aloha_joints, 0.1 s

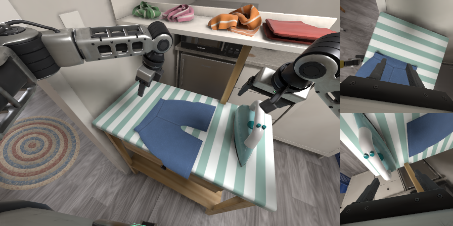R joints 50 46 -38 121 49 -105 -109, 471 -229 1067, 48 -4 -88, 34 93 14, 96. L joints 91 26 -93 84 76 -104 -44, 509 174 1033, 7 37 -93, 98 -19 0, 54. Torso joints 482. Base. Head 9 49. Camera 118 12 1353, 65 10 -75, 15 -99 0
[1.587, 0.445, -1.624, 1.469, 1.329, -1.810, -0.761, 0.49, 0.875, 0.800, -0.670, 2.120, 0.857, -1.832, -1.905, 0.87, 0.482, 0.000, 0.000, 0.000, 0.149, 0.851]

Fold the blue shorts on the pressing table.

[1.588, 0.445, -1.634, 1.470, 1.326, -1.784, -0.790, 0.49, 0.936, 0.766, -0.735, 2.080, 0.890, -1.849, -1.741, 0.85, 0.484, 0.000, 0.000, 0.000, 0.149, 0.849]
